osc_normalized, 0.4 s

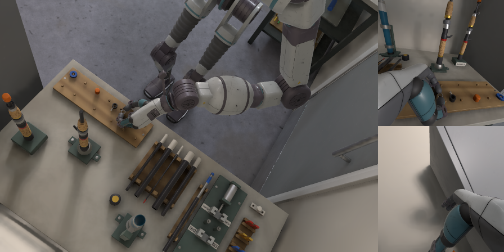R 586 -191 1483, 54 72 -43, 84 -48 25, 119, tips 21 -14 152, 30 130 154, 6 130 155. L 532 33 758, 17 -65 -74, -98 -21 -3, 4, tips 24 -39 133, 27 -73 136, 9 -54 85. Camera 930 294 1957, -41 -4 -91, -62 74 25

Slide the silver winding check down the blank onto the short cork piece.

[0.000, 0.000, 0.000, 0.000, 0.000, 0.000, -1.00, 0.000, 0.000, 0.000, 0.000, 0.000, 0.000, 0.000, 0.000, 0.000, 0.082, -0.001, 0.336, -0.001, 0.000, 0.030, 1.00, 0.000, 0.000, 0.000, 0.000, 0.000, 0.000, 0.000, -0.006, -0.022]
